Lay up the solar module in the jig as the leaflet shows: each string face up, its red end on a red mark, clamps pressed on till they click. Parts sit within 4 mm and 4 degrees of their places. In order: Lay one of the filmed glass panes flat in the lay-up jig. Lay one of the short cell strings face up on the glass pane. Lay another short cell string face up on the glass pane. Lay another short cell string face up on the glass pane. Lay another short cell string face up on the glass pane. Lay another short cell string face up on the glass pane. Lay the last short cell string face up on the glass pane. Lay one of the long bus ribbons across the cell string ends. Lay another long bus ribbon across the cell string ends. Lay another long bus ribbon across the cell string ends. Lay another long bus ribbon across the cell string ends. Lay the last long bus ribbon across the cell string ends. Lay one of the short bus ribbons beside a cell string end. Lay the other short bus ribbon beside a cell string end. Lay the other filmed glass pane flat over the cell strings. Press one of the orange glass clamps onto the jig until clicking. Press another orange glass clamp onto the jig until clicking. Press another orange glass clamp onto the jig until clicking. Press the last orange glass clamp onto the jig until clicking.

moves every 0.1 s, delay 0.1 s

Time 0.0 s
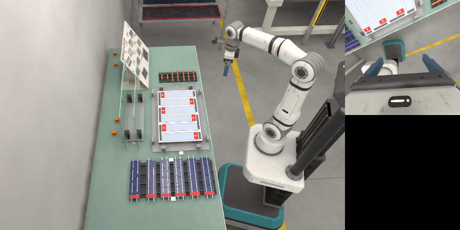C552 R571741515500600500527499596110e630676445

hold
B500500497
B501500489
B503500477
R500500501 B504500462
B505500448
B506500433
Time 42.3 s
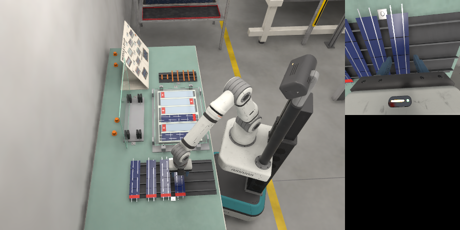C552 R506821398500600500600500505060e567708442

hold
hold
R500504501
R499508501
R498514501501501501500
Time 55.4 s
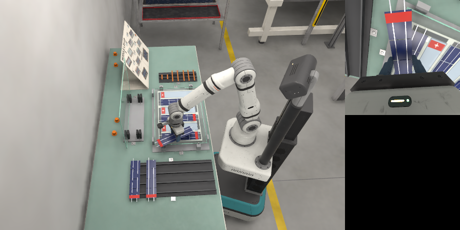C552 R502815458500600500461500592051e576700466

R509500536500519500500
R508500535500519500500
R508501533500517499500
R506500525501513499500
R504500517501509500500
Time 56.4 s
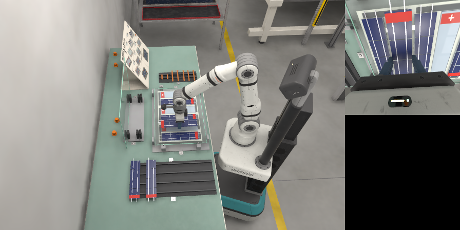C552 R507815477500600500495500600051e579699471

R502507500500501503500
R502511499500501505500
R502514499500500505500
R501511499
R500507500
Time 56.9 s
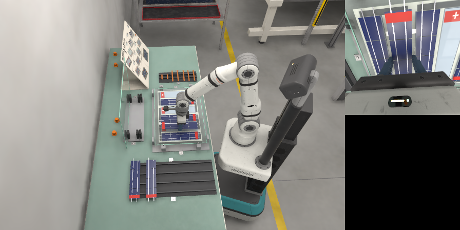C552 R508821476494600500495499600051e579699471

R500503500500500501500
R501501500500500501514
R501499500500500500504
hold
hold
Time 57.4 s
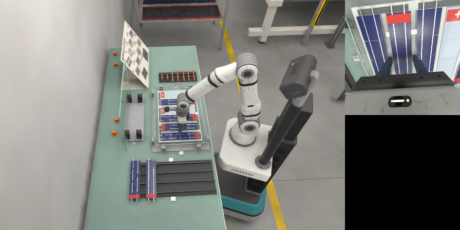C552 R508821476493600500495499600055e579699471

hold
hold
R499496498500499500500
R498490495500497500505
R495485488500493500500
R492484481500488500500
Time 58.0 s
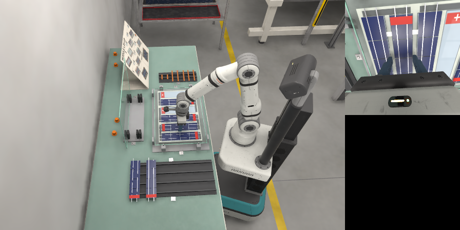C552 R507818474493600500490499600056e581699471

R488488473501484499500
R485493468501482499500
R483498465501481499500
R483500465500481499500
R483500464500481500500
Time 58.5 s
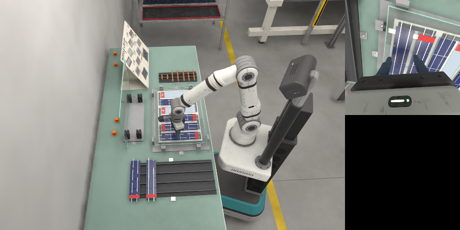C552 R499814458495600500459498591060e576700466

R483500464500481500500
R484500465500481500500
R483500465500481499500
R483500465501481499500
R483500464501481500500
